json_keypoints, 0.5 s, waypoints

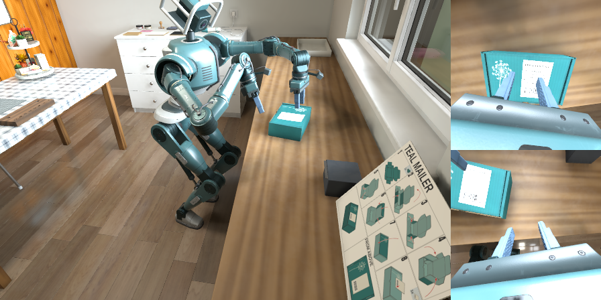R 424 -172 171, 43 -3 -90, 32 -93 18, 50. L 561 12 131, 9 1 -100, -22 -98 -3, 45. Base. Camera 705 -1235 694, -32 76 -56, 93 37 -4
{"right": {"points": [372.2, -168.4, 278.9, 412.4, -139.6, 164.1, 435.0, -204.6, 177.0]}, "left": {"points": [549.6, 11.6, 250.5, 553.6, -19.2, 130.1, 567.9, 44.1, 131.9]}, "base": [0.0, 0.0, 0.000]}

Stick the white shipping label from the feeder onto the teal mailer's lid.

{"right": {"points": [372.2, -168.7, 278.8, 412.3, -139.6, 164.0, 434.9, -204.6, 176.9]}, "left": {"points": [569.9, -17.3, 201.2, 569.5, -49.1, 81.0, 581.6, 14.7, 81.6]}, "base": [0.2, -0.7, 0.001]}
